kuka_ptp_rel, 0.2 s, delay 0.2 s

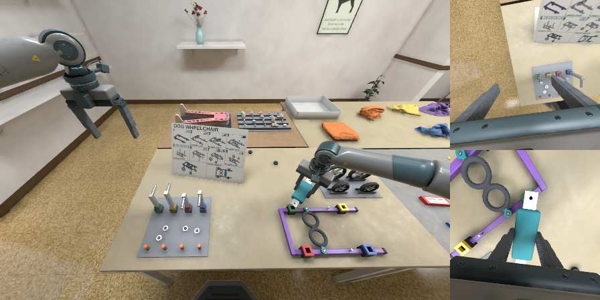R joints 73 62 -93 110 -105 75 -86, 531 -374 72, 1 0 -100, 69 72 1, 51. L joints 114 59 -100 101 -76 98 -138, 572 390 384, 0 0 -100, 0 -100 0, 128. Torso joints 805. Base. Head 0 43. Camera 139 0 710, 73 0 -68, 0 -100 0

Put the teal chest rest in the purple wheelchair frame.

R: PTP_REL {A1 -1.13, A2 7.46, A3 -0.60, A4 4.09, A5 -0.78, A6 -2.05, A7 -15.83}
R: GRIP(40.9)
